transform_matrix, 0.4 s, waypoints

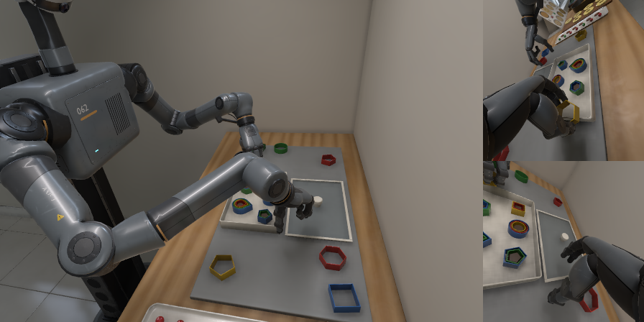R 638 -47 76, -1 0 -100, 61 80 -1, 75, tips 17 1 124, 28 92 125, 6 92 125, -13 40 66. L 470 219 77, 0 1 -100, -54 84 1, 43, tips 17 -16 123, 26 -75 124, 6 -75 125, -13 -42 57. Base. Camera 671 -593 606, -23 82 -53, 97 22 -9
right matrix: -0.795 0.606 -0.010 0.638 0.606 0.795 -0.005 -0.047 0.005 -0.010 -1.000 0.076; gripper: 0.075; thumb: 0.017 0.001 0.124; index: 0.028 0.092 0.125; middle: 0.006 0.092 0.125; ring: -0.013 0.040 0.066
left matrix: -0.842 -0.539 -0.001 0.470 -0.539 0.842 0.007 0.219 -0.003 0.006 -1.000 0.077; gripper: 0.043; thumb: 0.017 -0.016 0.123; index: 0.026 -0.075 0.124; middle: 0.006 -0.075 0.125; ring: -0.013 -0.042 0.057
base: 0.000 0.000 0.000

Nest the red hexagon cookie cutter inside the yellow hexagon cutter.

right matrix: -0.588 0.809 -0.006 0.708 0.809 0.588 -0.007 -0.091 -0.002 -0.009 -1.000 0.076; index: 0.027 0.093 0.125
left matrix: -0.848 -0.530 0.003 0.473 -0.530 0.848 0.004 0.162 -0.004 0.001 -1.000 0.076; gripper: 0.028; thumb: 0.018 -0.028 0.122; index: 0.026 -0.070 0.124; middle: 0.006 -0.069 0.123; ring: -0.013 -0.041 0.057
